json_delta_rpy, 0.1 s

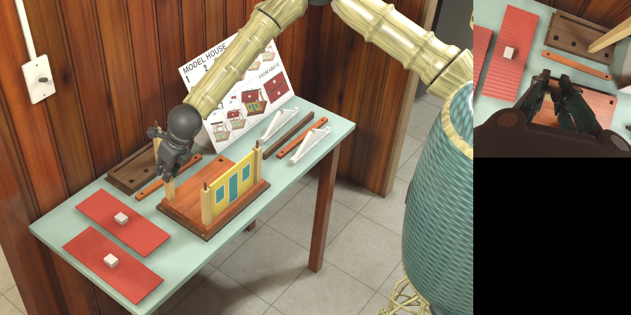R 837 -3 144, 35 -10 -93, -28 -96 0, 19. Camera 168 1061 1302, 30 -68 -67, -92 -40 0

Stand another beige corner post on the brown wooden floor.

{"arm": {"position": {"x": 0.2, "y": -0.3, "z": -2.1}, "grip": 0.00}}
